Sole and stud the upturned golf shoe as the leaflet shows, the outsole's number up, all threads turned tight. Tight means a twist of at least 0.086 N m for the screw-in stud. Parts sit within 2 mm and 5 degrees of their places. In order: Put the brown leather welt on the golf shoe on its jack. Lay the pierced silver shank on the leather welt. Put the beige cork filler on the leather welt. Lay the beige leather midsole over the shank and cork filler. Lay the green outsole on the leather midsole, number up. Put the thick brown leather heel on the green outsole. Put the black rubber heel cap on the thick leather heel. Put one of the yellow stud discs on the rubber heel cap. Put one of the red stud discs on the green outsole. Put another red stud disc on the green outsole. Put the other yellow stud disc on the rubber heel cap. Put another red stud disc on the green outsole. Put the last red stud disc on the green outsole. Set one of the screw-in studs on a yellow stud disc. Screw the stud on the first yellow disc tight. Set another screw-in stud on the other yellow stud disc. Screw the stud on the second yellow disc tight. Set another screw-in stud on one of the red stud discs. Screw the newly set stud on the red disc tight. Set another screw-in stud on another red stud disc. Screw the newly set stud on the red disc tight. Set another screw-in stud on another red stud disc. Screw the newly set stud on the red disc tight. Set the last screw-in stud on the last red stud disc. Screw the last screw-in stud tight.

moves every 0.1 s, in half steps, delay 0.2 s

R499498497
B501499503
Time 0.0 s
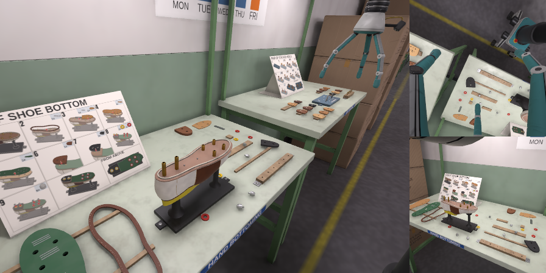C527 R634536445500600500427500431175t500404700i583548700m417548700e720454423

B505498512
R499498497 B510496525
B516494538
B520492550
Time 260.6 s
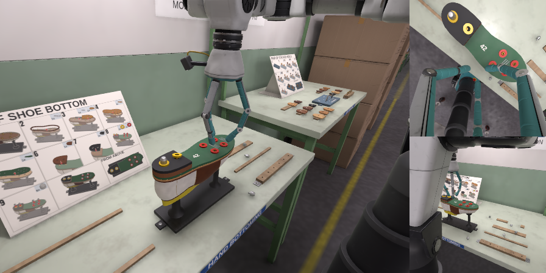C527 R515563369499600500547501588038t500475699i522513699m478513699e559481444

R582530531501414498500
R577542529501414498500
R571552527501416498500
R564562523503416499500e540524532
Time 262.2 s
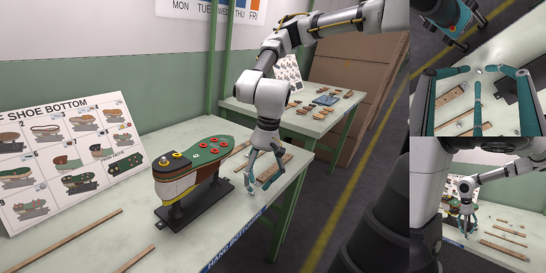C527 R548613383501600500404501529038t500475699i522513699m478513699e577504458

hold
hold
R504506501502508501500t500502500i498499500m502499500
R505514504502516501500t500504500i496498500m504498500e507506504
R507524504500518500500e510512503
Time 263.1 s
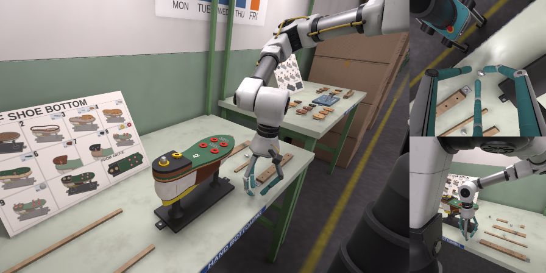C527 R549618384500600500407500537030t500478699i518511699m481511699e578506458

R501508498t500503499i495497499m505497499
Rt500501501i501500501m500500501
Rt500502500i497499500m503498500
Rt500503500i496498499m504498499
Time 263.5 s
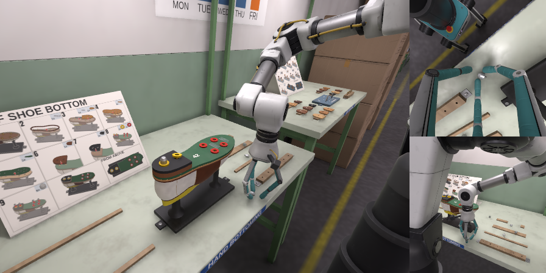C527 R549621384500600500408500538024t500480699i515509699m485509699e578508457

Rt500505499i494497498m506497498
Ri494497498m506497498
Rt500503499
Ri495498499
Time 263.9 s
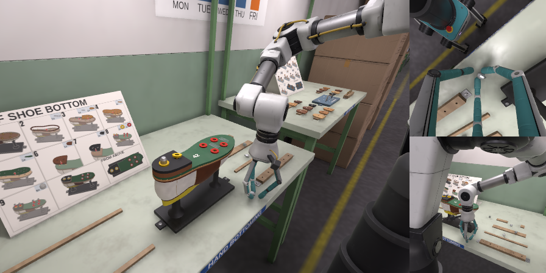C527 R549621384500600500408500538017t500484698i513507698m487506698e578508457

hold
hold
hold
hold
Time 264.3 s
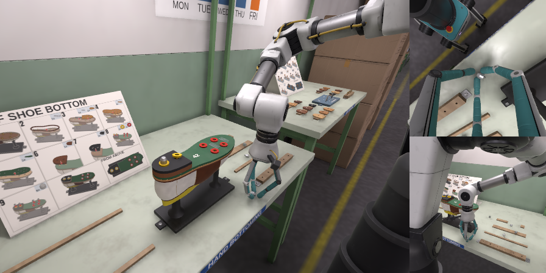C527 R549621384500600500408500538014t500487698i513506698m488505698e578508457

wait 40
R501496498
R501490498
R501482498
R501470496
R501466496
R501472498
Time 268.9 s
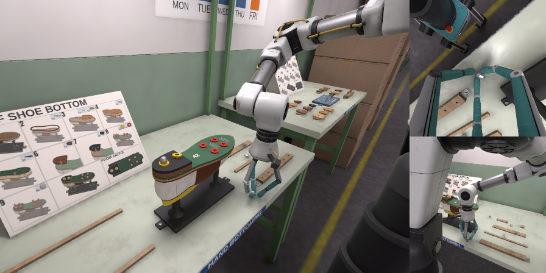C527 R549620384500600500408500538014t500487698i513506698m488505698e578507458

hold
hold
hold
hold
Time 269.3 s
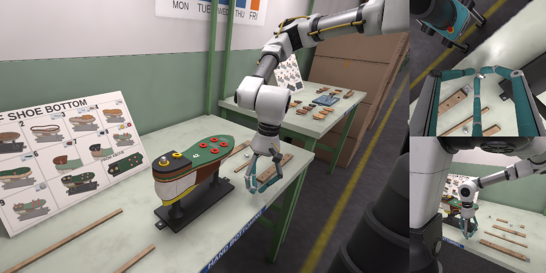C527 R549616384500600500408500538014t500487698i513506698m488505698e578505458

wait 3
R499474497497502501500
R499446497494508500500
R494408498484516497500
R492386499473526493500
R483370501463534490500
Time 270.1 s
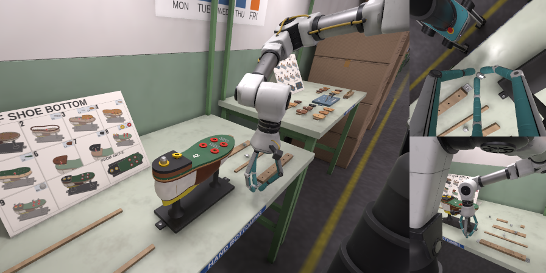C527 R549612384500600499408500539014t500487698i513506698m488505698e579503460

R475366498456540488500
R464368495453544483500e585472542
R449372490448548479500e567484528
R430382483445550474500
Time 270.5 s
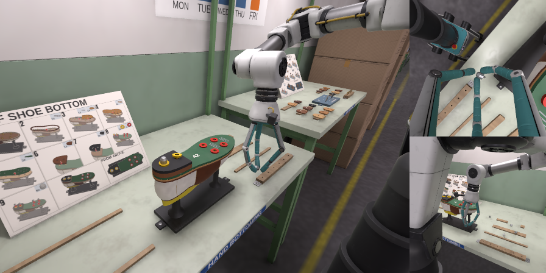C527 R547592383503598480417513554014t500487698i513506698m488505698e591495468

R413396476445548469500
R396420470444546465500
R383444464445544461500
R373468458448540458500
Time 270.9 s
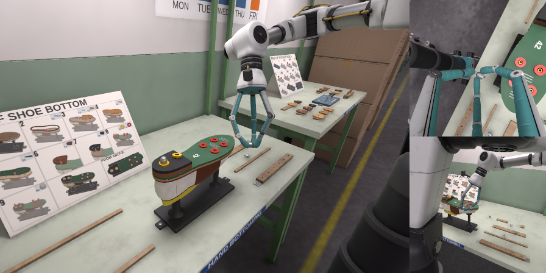C527 R534569378507585447441546566014t500487698i513506698m488505698e597495470

R369484455450536459500
R366498452454530460500
R368506453457526463500e408568422
R374516453466520468500
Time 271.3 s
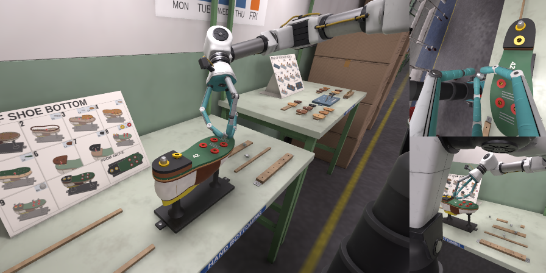C527 R516562372510565425468573560014t500487698i513506698m488505698e588503465

R388526457475516475500
R423538466486510485500
R456546479
R484536491
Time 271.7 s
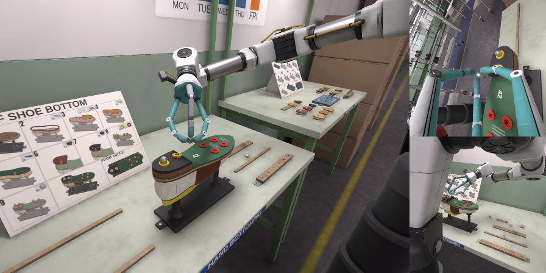C527 R494563363511545411491589544014t500487697i513506698m488505698e572514450

hold
hold
hold
hold
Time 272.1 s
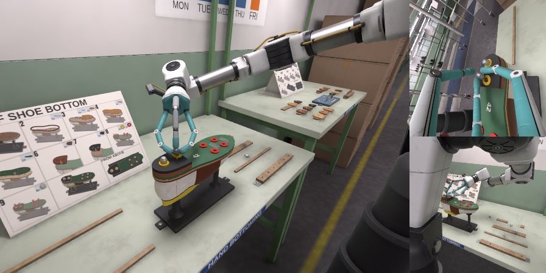C527 R488569361511542410495591542014t500487697i513506698m488505698e567519443

hold
hold
R503504497
R503510497t500499500i496499499m504500499
R503514497i496500499
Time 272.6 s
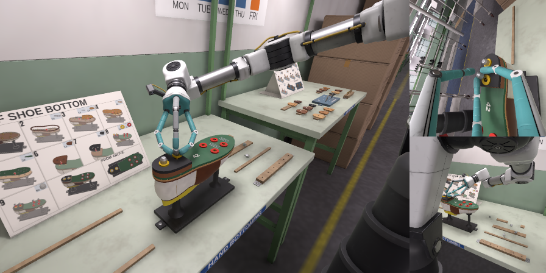C527 R488569361510542410495591542014t500487698i513506698m488505698e567519443

R501512496t500499501m503500500
R501508496t500499501i497500500m503501500
R501508498
Rt500501500i497500500m503500500
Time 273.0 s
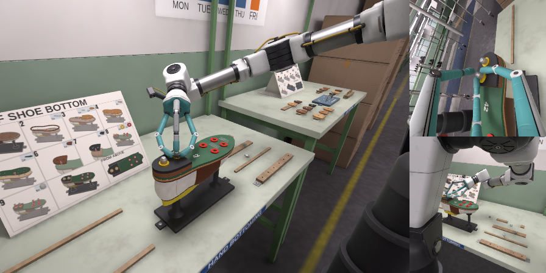C527 R488571361510542410495591542014t500486698i512505698m488505698e567520443

R501504503m504501500
R501502504m504501500
R500502506t500501500
R500502506m504502499
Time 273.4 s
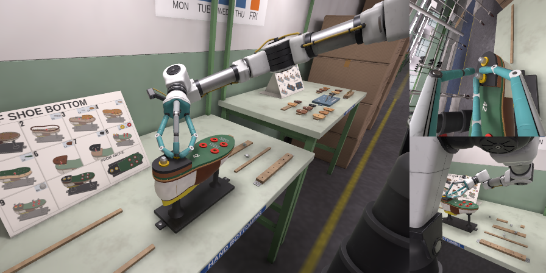C527 R488572361510542410495591542012t500487698i512503698m488503699e567520442

R499502508i496502499
R498502512
R499500515m504503499
Rt500499500i498503500m503504500
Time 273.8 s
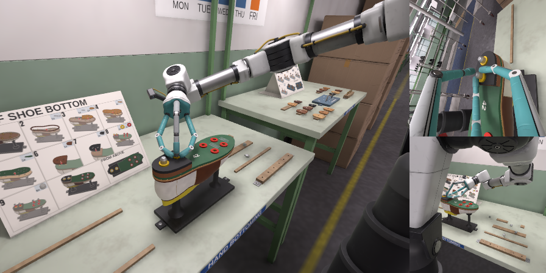C527 R488572362511542410495591542012t500487698i512503699m488502699e567520442

Rt500498500i500505500m500506500
Rt500498501i502506501m498507501
R501502504504500501500t500497501i502506501m497508501
R501496498516498501500t500496500i504508501m495510501
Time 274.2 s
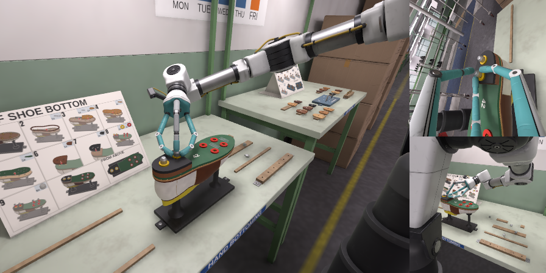C527 R488572363510542410495591542015t500484699i513503699m487502699e567520443

R501488492532496504500t500497500i504508501m495510501
R501480485550490508500i503507500m496509500
R499478483562484510500i503506500
R500480481569474514500i502504500
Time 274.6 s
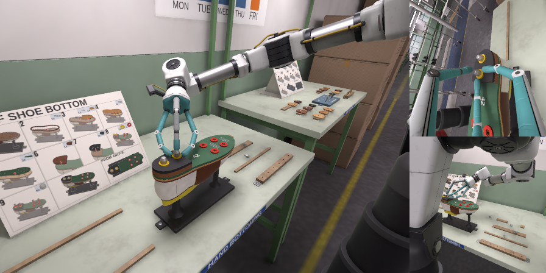C527 R488571364511555417492584554027t500480700i517510699m482510699e565513445

R498482480568468516500t500502500i499499500m500500501e435378460
R499484479565460519500i497497501m502496501
R500486479560456522500i497496500
R502490480557450525500t500502499i499498499m502497499
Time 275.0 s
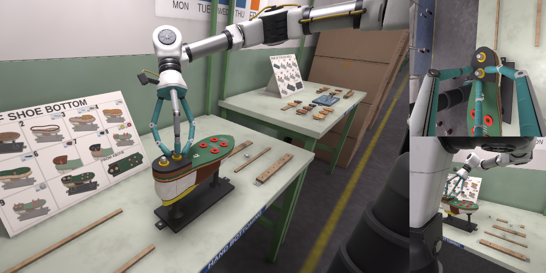C527 R488571363516583447474555579029t500482700i518512700m481513700e555493439

R504494482552446527500t500501500i499498500m502498500
R506498483547444530500t500499500m502499500
R507500485541444530500t500499500m501499500
R508502488533448528500
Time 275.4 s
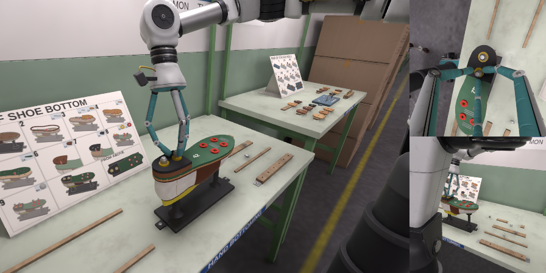C527 R488571362514596477447527580023t500483699i516509699m484510700e549482431

R506500489526456523500
R504500493516472516500
R504500495508486509500
hold
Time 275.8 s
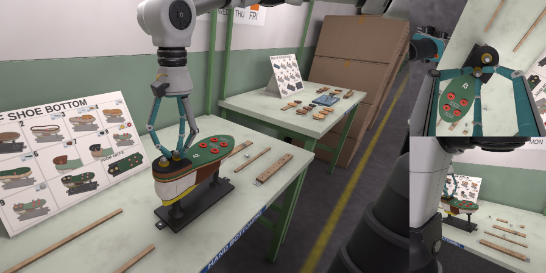C527 R488572362501600499422501562023t500482699i515509700m485509699e546472424

hold
hold
R501498496500460500500
R501498496501418498500
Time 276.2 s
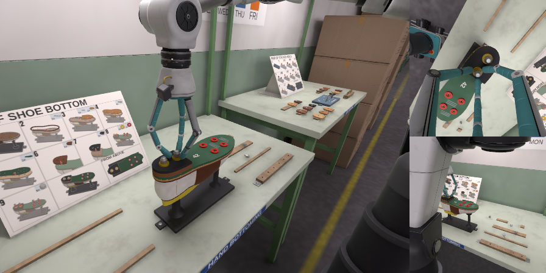C527 R488572362500600500421500561023t500482699i515509700m485509699e546471424

R501498496500388500500e499512502
R501498498500380500500
R501498498500378500500
R501498496502382501500t500502500i497498499m502499500
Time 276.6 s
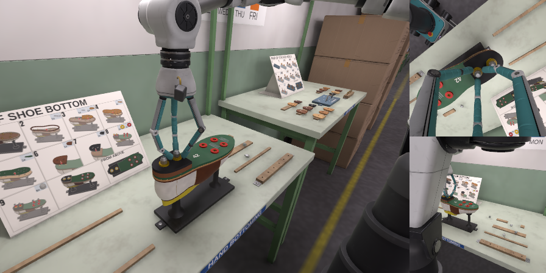C527 R488572362500600500402500520023t500482699i515509700m485509699e546472425

R501498496502416501500t500504500i495497499m504498500
Ri495497500
Rt500504500i496498500m504498500
Rt500504500i500501500m504498500
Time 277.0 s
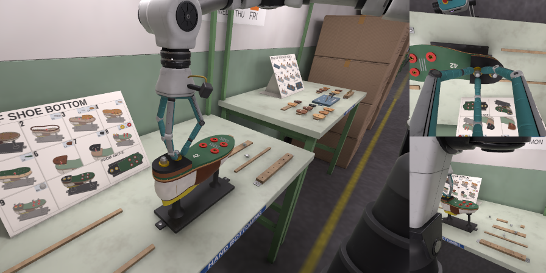C527 R488572362500600500409500459015t500485699i512506699m488507699e546474425

Rt500504500m501500500
Rt500502499i495497498m504497498
Rt500504498i491494497m508495496
Rt500503498i492495498m507495497
R501500498i494497498m506496498
R501500498500508500500t500504499m506497498
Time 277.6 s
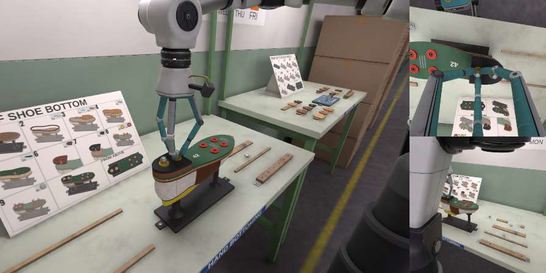C527 R488572362500600500409500458012t500487699i511506699m489506699e546474425

R501500498500544500500
R501500498500588500500e501490498
R501500498500622500500
R501500496500634500500
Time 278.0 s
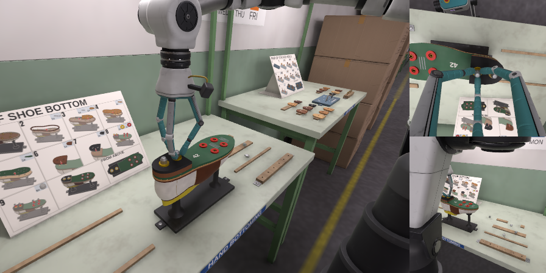C527 R488572362500600500407500464012t500487699i511506699m489506699e546474425

R501498496500636500500t500505499i492498498m506494498
R501498498500638500500t500505498i491497497m507493497e499486496
R501500498500638500500t500506498
R501500496500638500500i491497497
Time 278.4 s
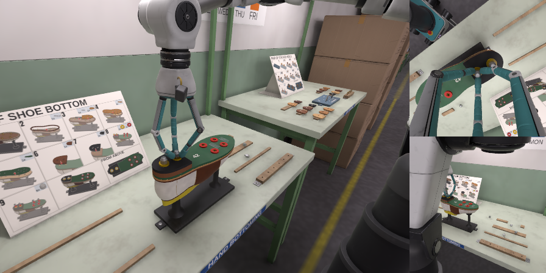C527 R488572362500600500411500545012t500488699i511506699m489507699e546471424

R501500496500638500500e499482491
R501498496500638500500m507493497
R501498496500638500500
R501498496500638500500
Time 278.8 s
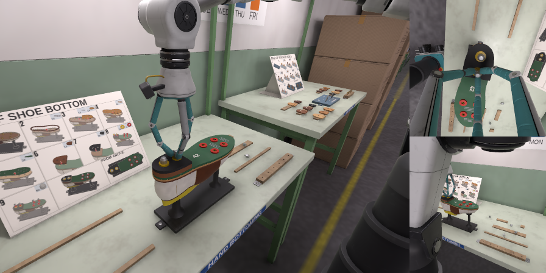C527 R488572362500600500462500593011t500488699i510505699m490506699e546469423

R501498496500638500500
R501498496502638501500
R501498496502638501500e500476487
R501498496500636500500
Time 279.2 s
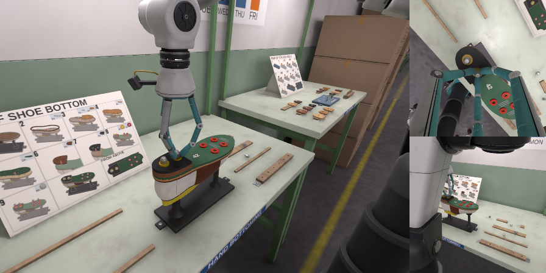C527 R488572362500600500550500586011t500488699i510506699m489506699e545465421

R501498496499636502500t500505498i491498497m507492497
R501498496500638500500
R501498496500638500500e498472480
R501498496500638500500
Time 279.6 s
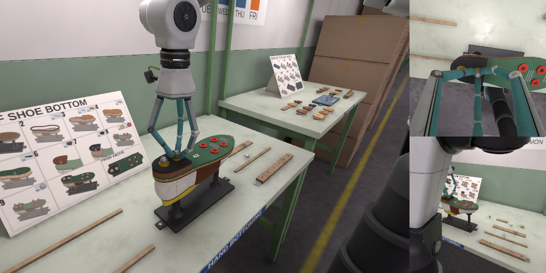C527 R488572362500600500597500523011t500488699i510506699m489506699e545461419

R501498496502638501500e500482487
R501498498500638500500
R499498497500638500500e499506502
R499498497500638500500e499504502
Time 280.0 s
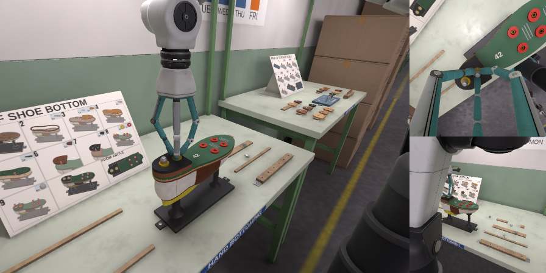C527 R489572362500600500584500445011t500487699i510506699m489505699e545457416

R501498498500638500500e499504502
R501498498500638500500e499504502
R501498498500638500500
R501498498500630500500t500505499i494498499m505495498
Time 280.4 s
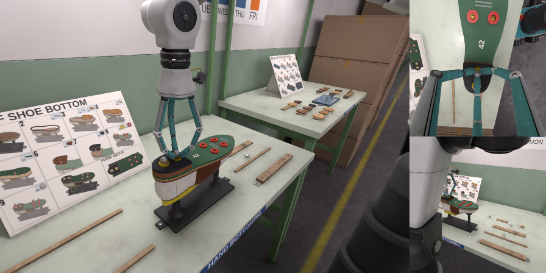C527 R488572362500600500528500404011t500487699i510506699m489505699e545457416

R501498498502592501500t500502499i498499499m502498499
R501498498502550501500t500499500i501500500m499500500
Rt500498500i501501500m499501500
Rt500498500i501501500m498501500
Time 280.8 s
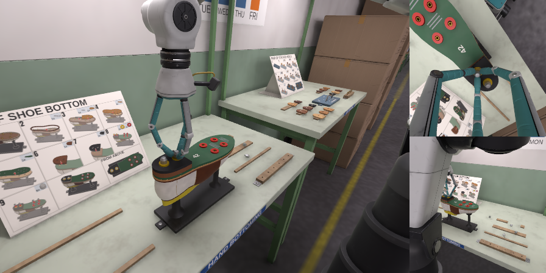C527 R488572362500600500455500411012t500487699i510506699m489505699e545455415

hold
Rt500501500m499500500
Rt500501500
R501498496500492500500
R501498496500454500500
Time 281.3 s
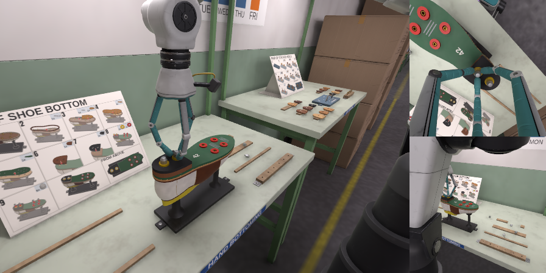C527 R488572362500600500449500414016t500485699i512507699m487507699e545454414

R501498496500412500500
R501498498500380500500i501501500m499501500
R501500498500366500500
R501498498500364500500
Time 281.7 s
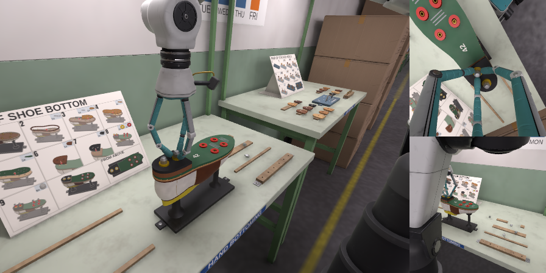C527 R488572362500600500477500403016t500486699i512507699m487506699e545455415

R501500496500362500500t500499500
R501498498502362501500i501500500
R503498499502362501500m500501500
R501498496502362501500t500499501
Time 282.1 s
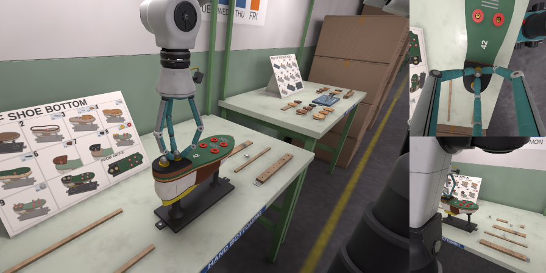C527 R488572362500600500562500422018t500485699i513508699m486507700e546462420

R501498496500362500500
R501498496500362500500
R503498499500364500500e499520508
R501498498502364501500
